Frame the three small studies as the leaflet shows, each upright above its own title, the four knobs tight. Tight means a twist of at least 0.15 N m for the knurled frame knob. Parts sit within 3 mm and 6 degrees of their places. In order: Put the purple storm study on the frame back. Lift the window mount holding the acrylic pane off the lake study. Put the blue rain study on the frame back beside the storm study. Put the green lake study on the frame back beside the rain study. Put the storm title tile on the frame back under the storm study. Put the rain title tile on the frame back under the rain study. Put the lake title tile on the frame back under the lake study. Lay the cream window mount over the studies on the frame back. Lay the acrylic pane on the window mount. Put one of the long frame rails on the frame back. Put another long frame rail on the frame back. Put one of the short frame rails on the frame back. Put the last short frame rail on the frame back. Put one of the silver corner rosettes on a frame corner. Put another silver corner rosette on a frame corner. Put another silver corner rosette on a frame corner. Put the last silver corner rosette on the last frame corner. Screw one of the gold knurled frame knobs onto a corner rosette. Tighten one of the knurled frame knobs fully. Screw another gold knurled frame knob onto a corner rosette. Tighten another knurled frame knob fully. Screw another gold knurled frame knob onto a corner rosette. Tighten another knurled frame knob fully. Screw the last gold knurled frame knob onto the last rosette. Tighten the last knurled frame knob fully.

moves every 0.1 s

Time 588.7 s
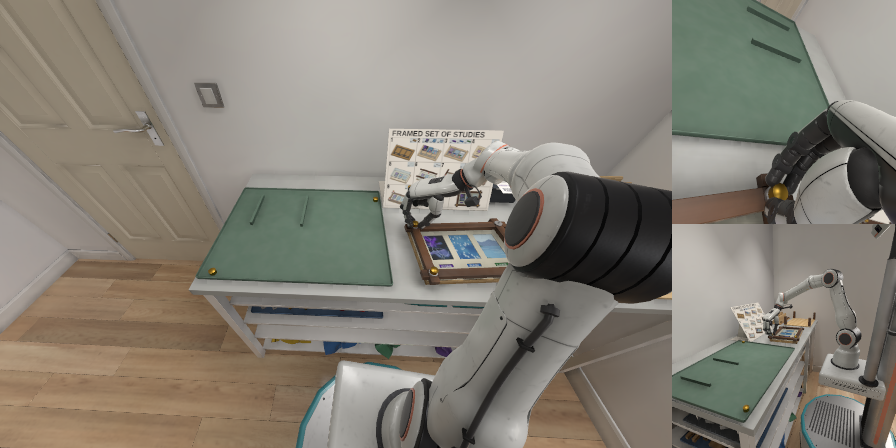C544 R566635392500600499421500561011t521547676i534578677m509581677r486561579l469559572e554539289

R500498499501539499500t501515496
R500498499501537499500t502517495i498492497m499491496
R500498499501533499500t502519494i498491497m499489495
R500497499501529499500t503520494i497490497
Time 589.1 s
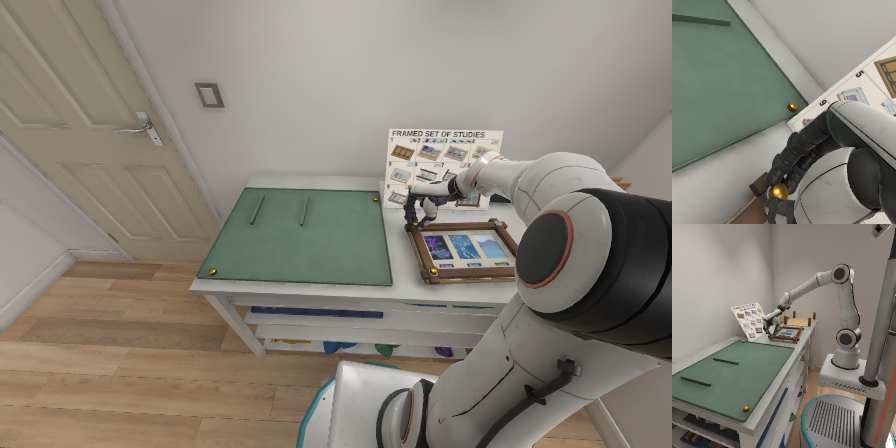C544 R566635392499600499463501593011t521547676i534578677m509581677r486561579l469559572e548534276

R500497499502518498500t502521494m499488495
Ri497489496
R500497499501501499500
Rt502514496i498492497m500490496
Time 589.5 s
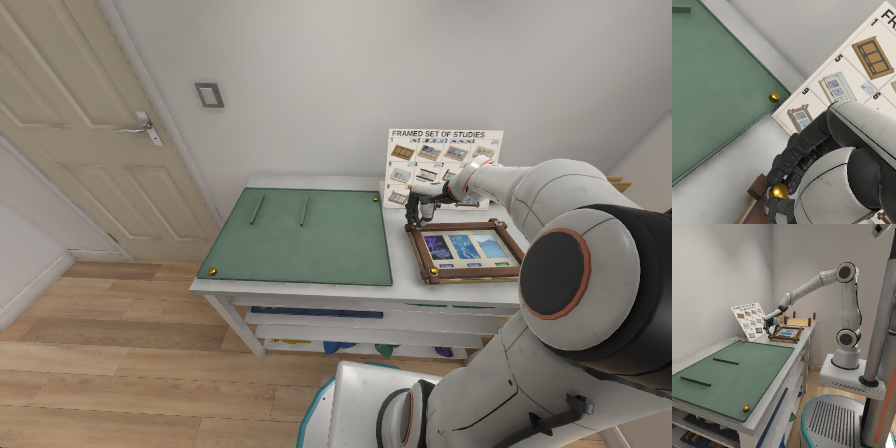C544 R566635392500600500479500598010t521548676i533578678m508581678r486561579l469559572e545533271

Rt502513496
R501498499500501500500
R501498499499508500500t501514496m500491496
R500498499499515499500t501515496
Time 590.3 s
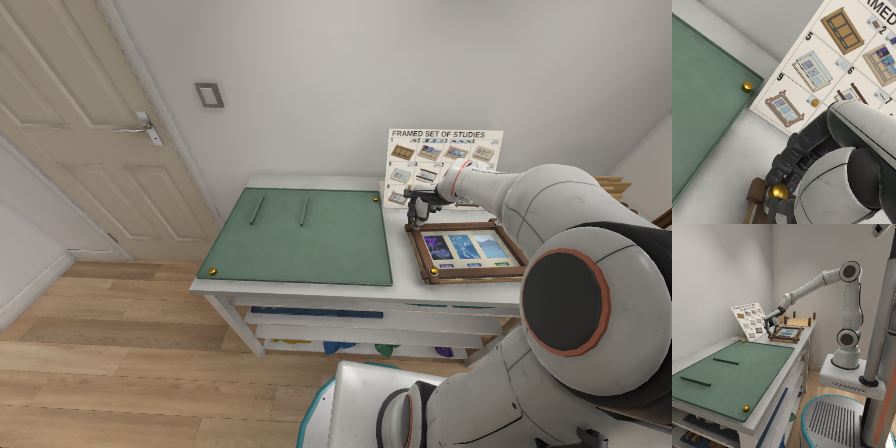C544 R566635392499600500512501599010t521548676i534578678m509582678r486561579l469559572e543532267

R500498499500519499500
R500498499500519499500
R500498499500519499500
R500498499500519499500
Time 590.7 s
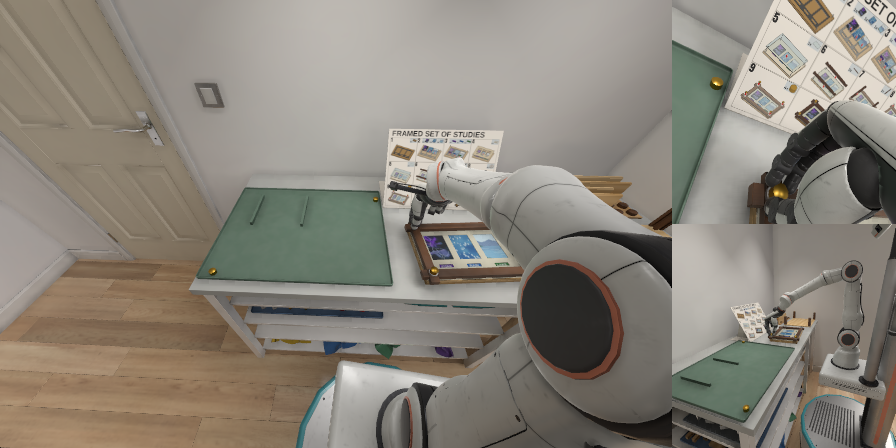C544 R566635392499600500540500592010t521548676i534578678m508582678r486561579l469559572e542532266

R500498499500515499500
R500498499499508499500
hold
R500498499500500500500t501515496i498491497m500489495
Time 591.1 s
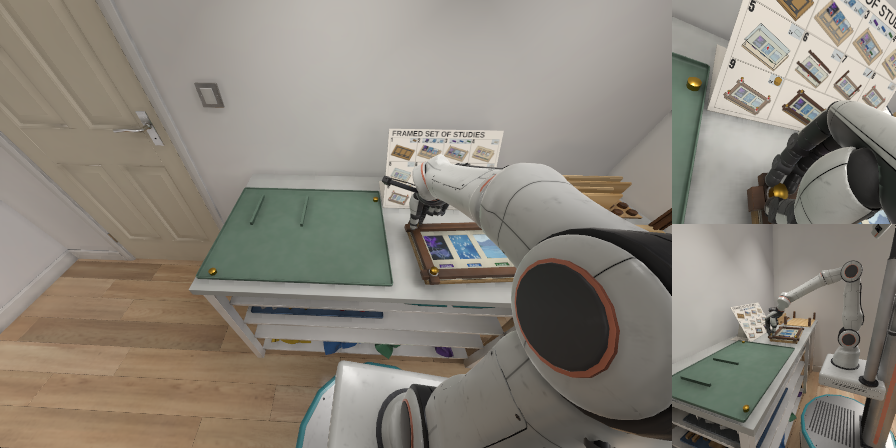C544 R567635392500600500553500585010t521548676i534578678m508582678r486561579l469559572e541532267

hold
Rt501513496i498493497
R500498499500505500500t501515495i498492497
R499498498499516500500t502517494i498491496m499488494
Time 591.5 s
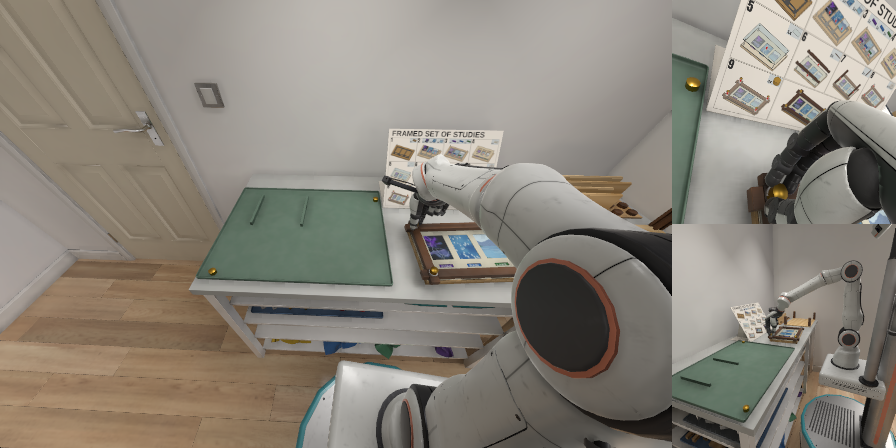C544 R567635392500600500555500584011t520548676i534578678m509582678r486561579l469559572e541532267

R499498498499526500500t502520494i497490496m499487494
R500498499500531499500t502520493i497489496m499486493
R500498500500537499500i497490496
R500497500500543499500
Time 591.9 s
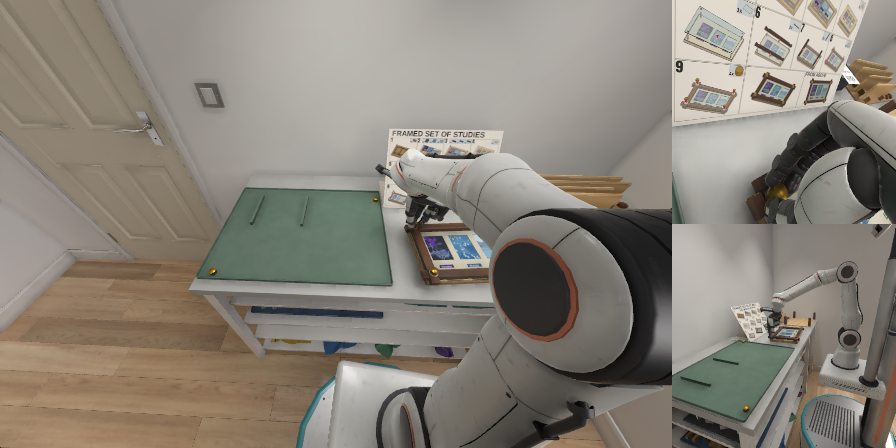C544 R566635392499600500586500551010t520548676i534577678m509582678r486561579l469559572e540533275

R500497500499532499500
hold
R500497499499502500500
R500497499
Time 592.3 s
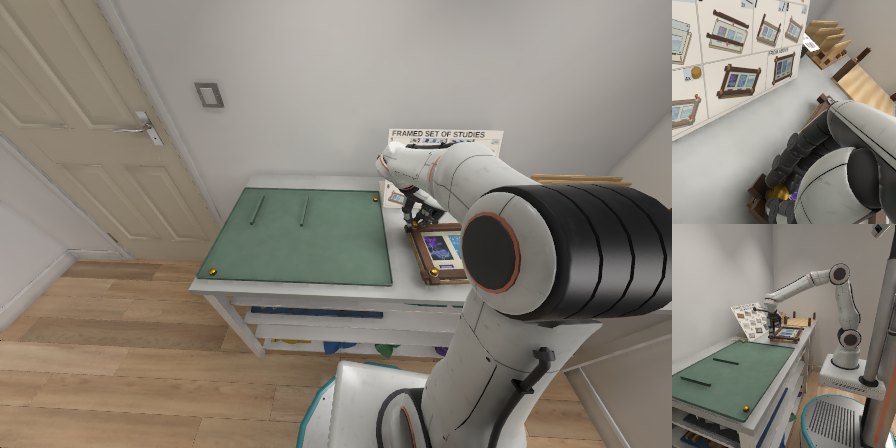C544 R566635392500600500597500525010t520548676i533577677m509582678r486561579l469559572e539535282

Rt503518495i498492497m499488495
Rt501507498i499497499m500495498
Rt500499500i500501500m500501500
Rt500499500
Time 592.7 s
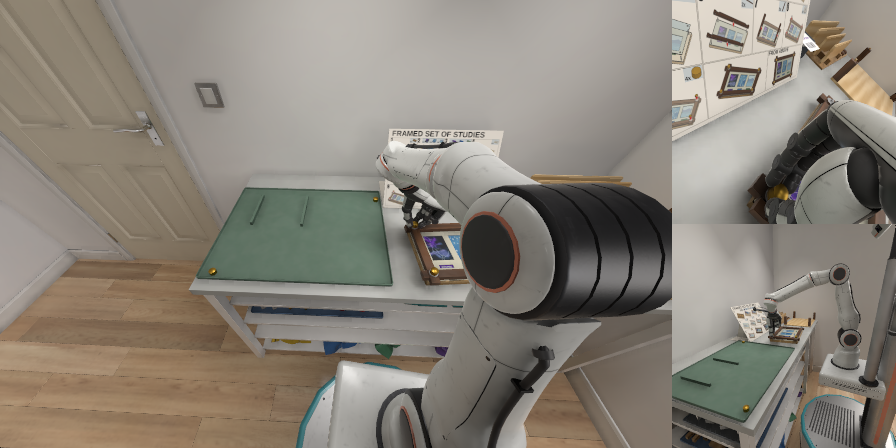C544 R566635392500600500597500525012t520547676i534578678m509583679r486561579l469559572e539535283

Rt500498500i500501500m500501500
Rt500498500i500502500m500501500
Rt500496500i500505500m500504499r500500501l500500501
Rt501496500i500511499m500507498r500499502l500499502
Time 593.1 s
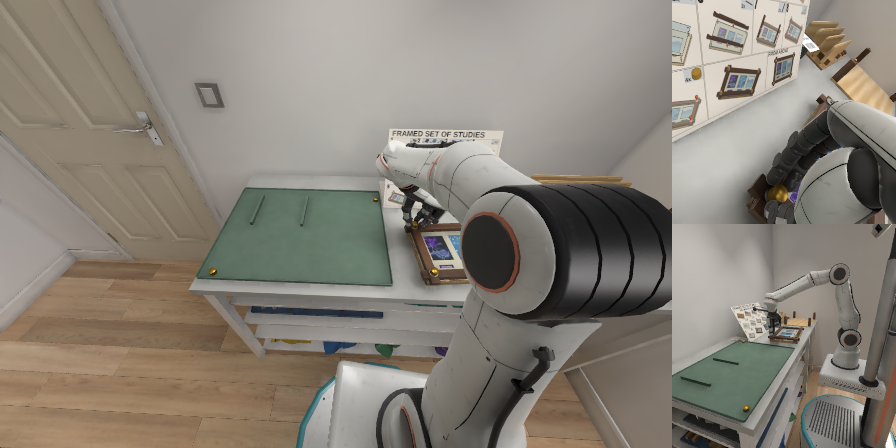C544 R566634392500600500597500525017t519544676i534581678m509585679r486561579l469559572e539535283

Rt501498500i500509500m500506499r500497508l501497507
Rt501501500m500502500r500498505l501498505
Rr500498509l501497505
R501500498r500498507l501498504
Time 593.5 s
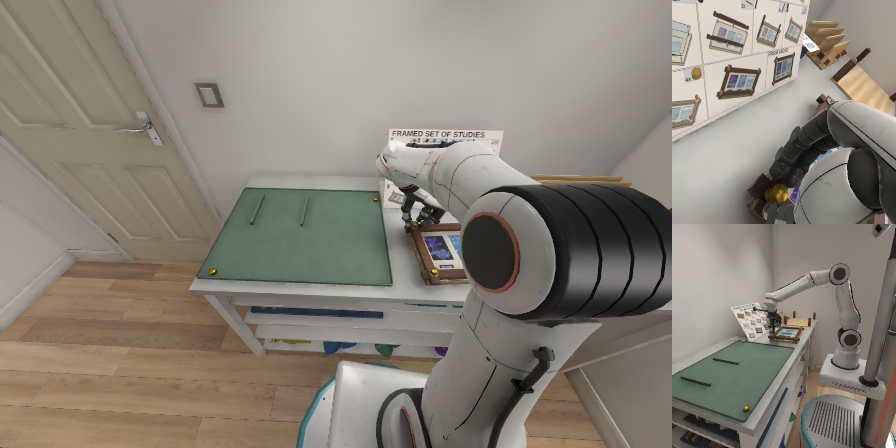C544 R566634392500600500597500525026t520543676i534590678m509591678r486558587l469556579e539535283

R501500496i500499500m500499500r500499507l501499506
Rt501503500i500496500m500495500
R500499498i500496500l500501502
Rt501503501i500495500m500495500
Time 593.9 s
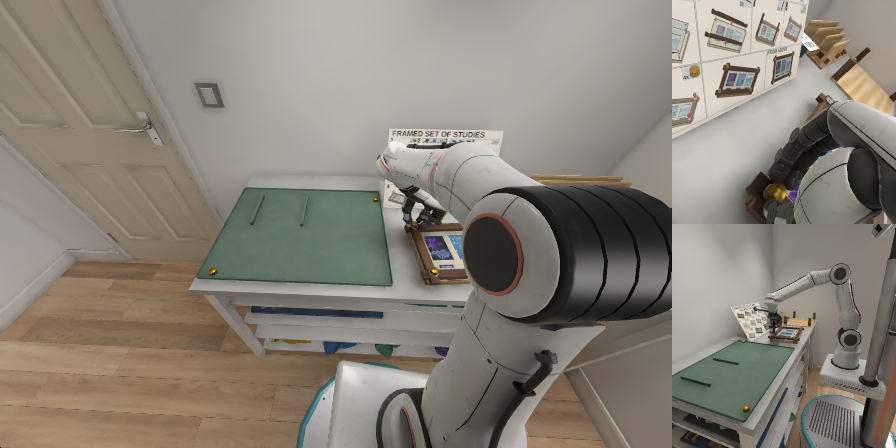C544 R566634391500600500597500525020t521545676i534587678m509587678r486557594l470555585e539535282

Rt500503501i500495500m500495500
Rt500503500i500495500m500495500
Ri500495500m500495500
R500499499t501508498i499497499m500497498r500500499l501500499
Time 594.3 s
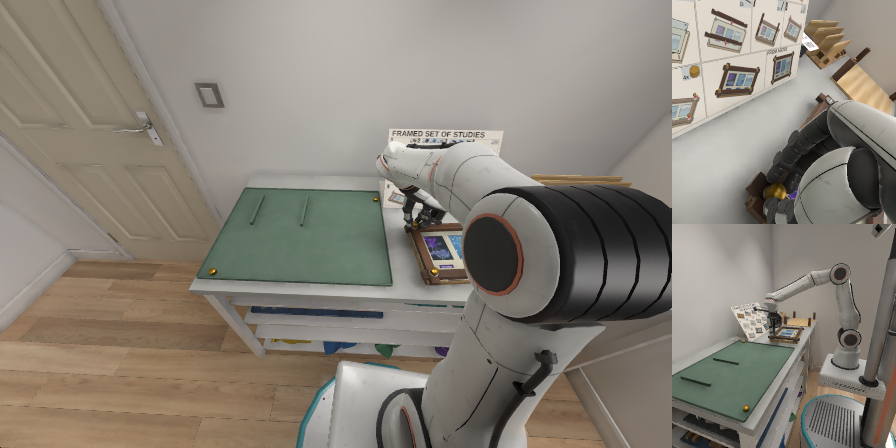C544 R566634391500600500597500525015t521547677i534583678m509583678r486557594l470555584e539535282

Rt501517495i498494497m500494496r500500496l501501497
Rt502525492i498490496m500490495l501501496
R500499499500501500500t502523492m499490495r500500496l501501496
R501498499500517500500t502523492i498489496m499489495r500500496l501501496
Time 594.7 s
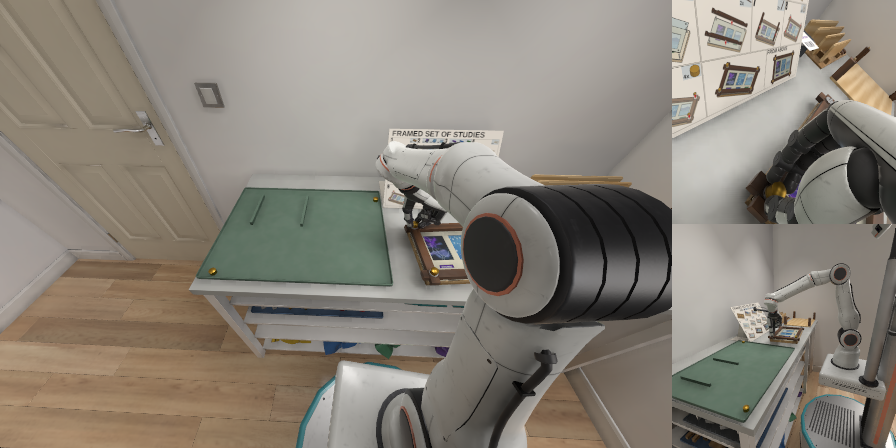C544 R566634391500600500597500525011t521549676i534583678m509582678r486557590l470556581e539535282

R502498500500538500500r500500496
R502499500500549499500r499501496l500501497
R502499499500550499500t504522492r499501496l500501497
R501499499499534500500
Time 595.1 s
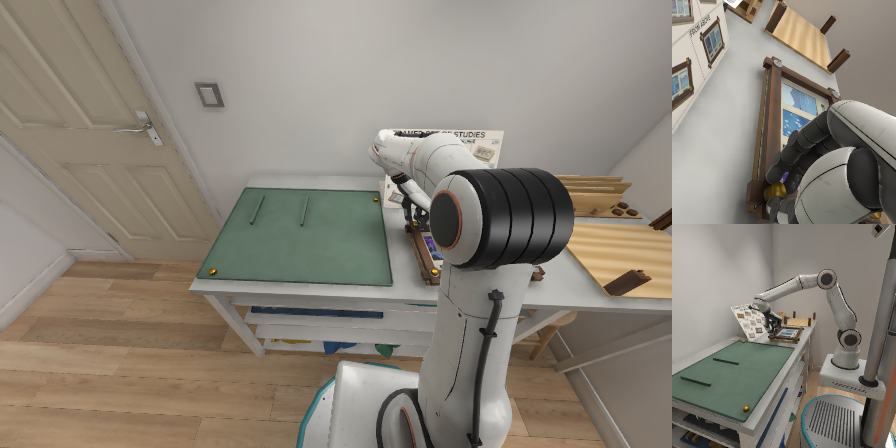C544 R566634391500600501592500462010t519550676i534581677m508581677r486558585l470558576e538542300

R501499499499514500500t506523493r500501496l500501497
hold
hold
R502499498500522500500t506523492r500502498l500501499
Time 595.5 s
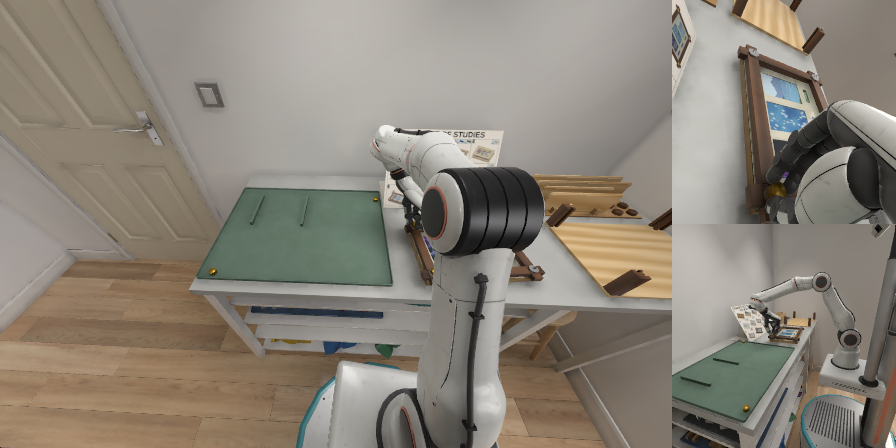C544 R566634391500600500587500451010t519550676i534582677m508581677r486559581l469559573e538545304

R502499498500543500500
R503500499500551500500
R503500498500548500500
R502500498500530501500t509523492r499501499
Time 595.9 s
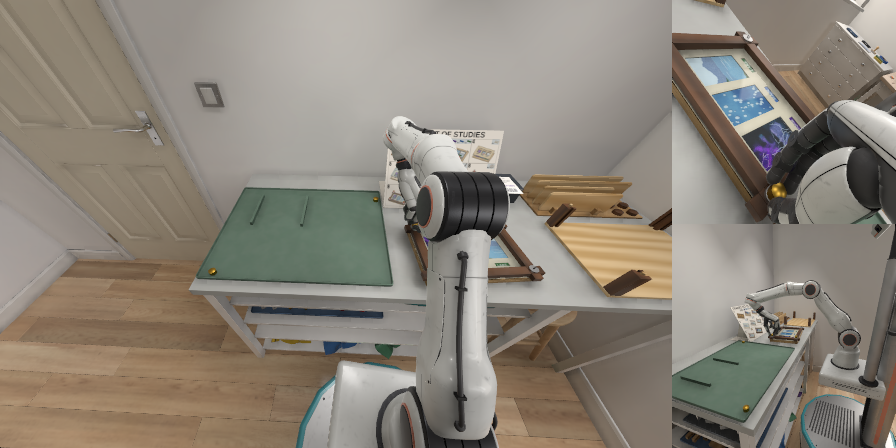C544 R566634391501600500545500411010t517549676i534581677m508581677r486560580l469560572e543556318

R502500498500511501500
Rt512524492
hold
Rt509518494i498493497m500493497
Rt503506498i499497499m500498499
Rt499500500i500501500m500501500
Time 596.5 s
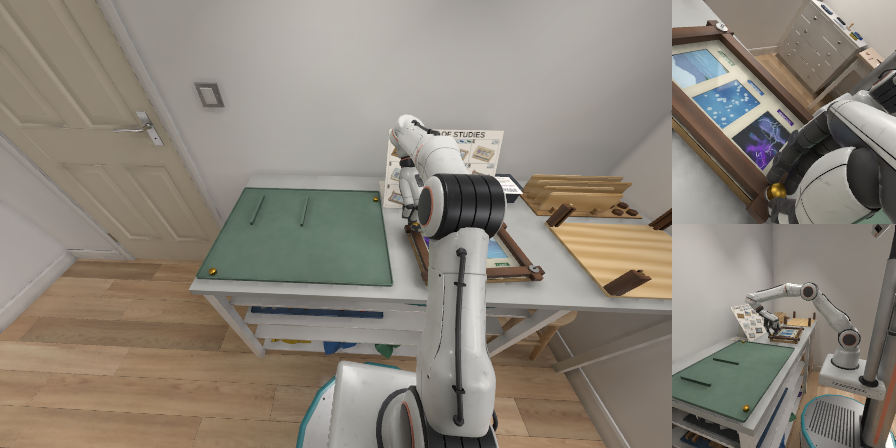C544 R566634391500600500529500404011t517549676i534581677m508581677r485561579l469560572e544557320

R501499499500501500500t500499500m500501500
Rt501499500i500502500m500502500
Rt501499500i500503500m500502500
Rt502495500i500506500m500506500r500499502l500499502
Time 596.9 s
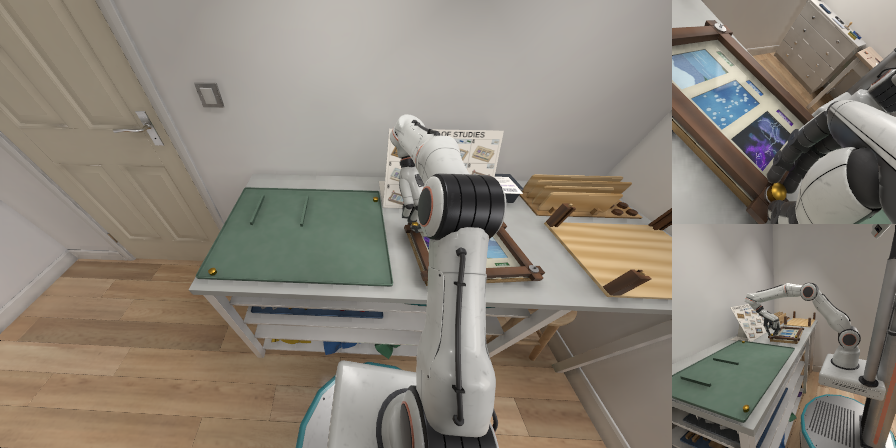C544 R566634391500600500528500404015t516546676i534583677m508583677r485561579l469560572e544557320

Rt504495500m500507500l500500504
Rt504497500i500504501r500497508l500498505
Rt503500500m500502501r500498505l502497508
Rr501496506
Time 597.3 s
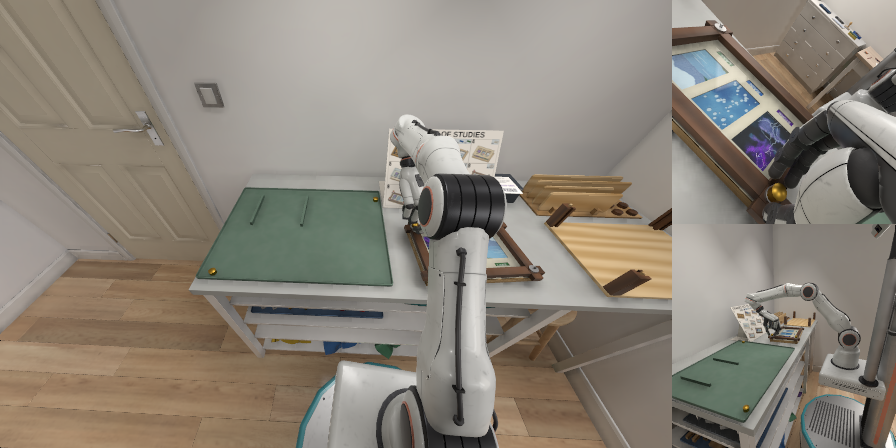C544 R566634391500600500528500404026t520542676i534589678m508590677r486558586l469557579e544557320

R500498498i500501500r501498505l501500503
R499497498500497500500l500500503
R499497499500480500500r500500503
R499498499500463500500r499501502
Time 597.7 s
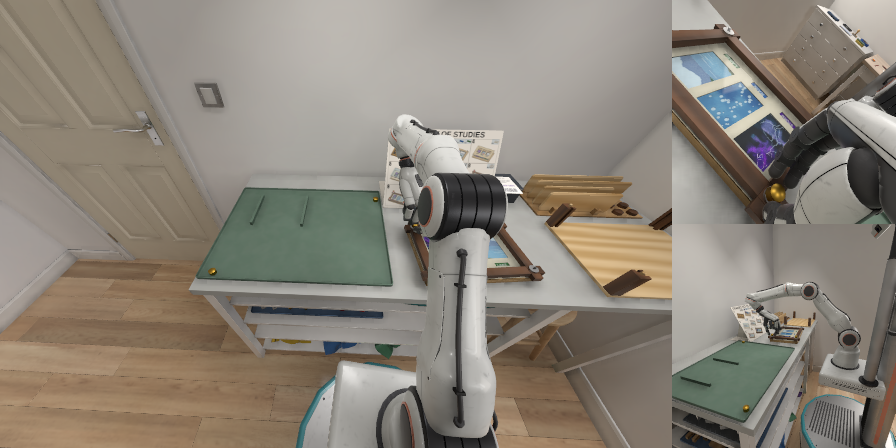C544 R566634391500600500540500408026t521542676i534590678m508590678r487556591l469556584e543555318

R499498499500455500500r499501502l501499501
R500498499500453500500
R500498499500453500500
R499498499501453500500
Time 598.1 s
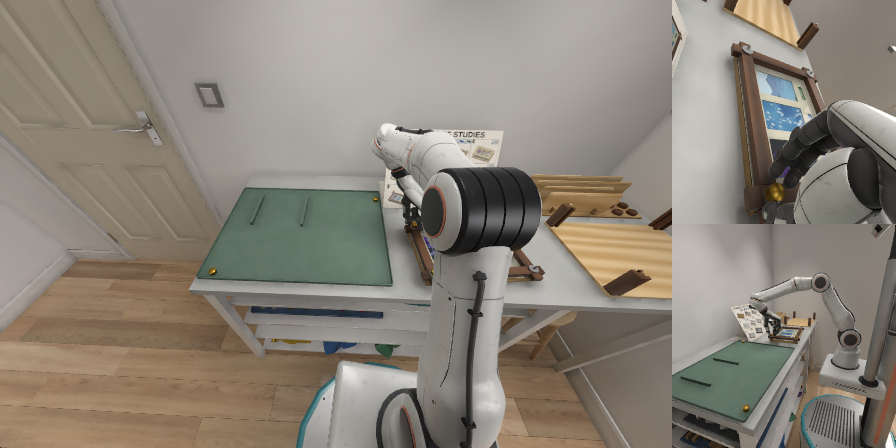C544 R566634391499600499585500447026t521542676i534590678m508590678r486557593l470556585e538544303

R499498500501454500500
R500498499501454500500
R500498499501453500500
R500498498501453500500
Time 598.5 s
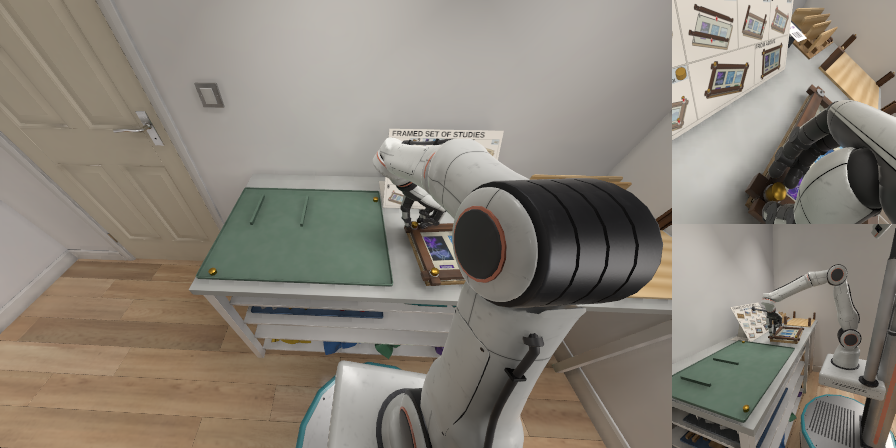C544 R566634391500600499597501523026t521542676i534590678m508590678r486557593l470555585e539535283

R500498498501454501500
R500498498502458501500
R500498499502473501500
R501500499
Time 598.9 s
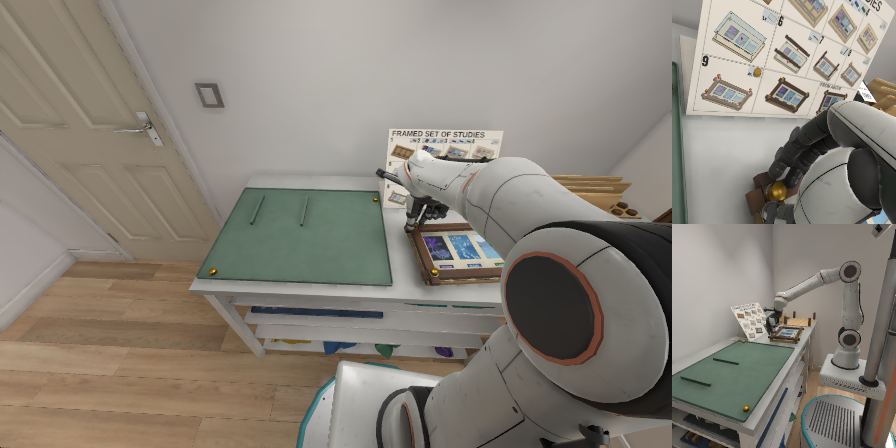C544 R566634391500600498571501571026t521542676i534590678m508590678r486557593l470555585e541533269

hold
R500500499501500500500
R500499499
hold
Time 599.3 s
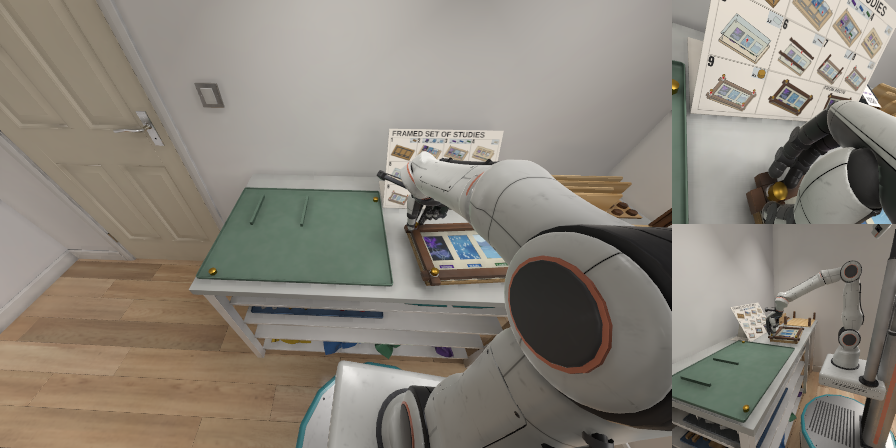C544 R566634391500600499568501574026t521542676i534590678m508590678r486557593l470555585e541533268

Rt500502500i500498500m501498500
Rt500504500i500495500m501495500
Ri500495500m500495500
Rt500504500i500494500m500494500
Rt500504501i500495500m500499500
